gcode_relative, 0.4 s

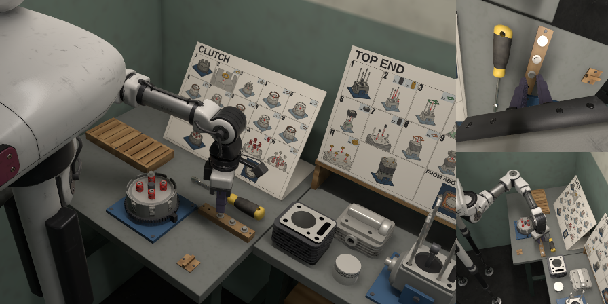R 597 -171 859, -1 0 -100, -95 -32 1, 19. Base. Camera -182 -522 1643, 74 33 -59, 45 -89 6

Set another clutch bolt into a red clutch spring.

G91 G1 X0.1 Y0.5 Z-3.7
